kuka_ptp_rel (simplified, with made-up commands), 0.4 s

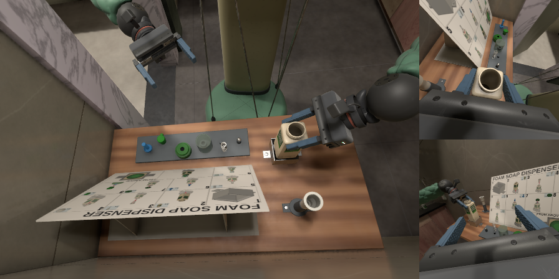R joints -32 58 -28 135 70 15 136, 391 -183 229, 74 66 -7, 67 -75 -1, 110. L joints -2 40 -27 122 70 -60 131, 516 117 157, 12 -76 -63, -99 -16 0, 55. Torso joints 930. Camera 752 8 690, -36 -15 -92, -12 99 -12

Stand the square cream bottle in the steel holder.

L: PTP_REL {A1 0.34, A2 -0.49, A3 -1.23, A4 -2.07, A5 -0.10, A6 -0.06, A7 -2.17}
L: GRIP(52.7)
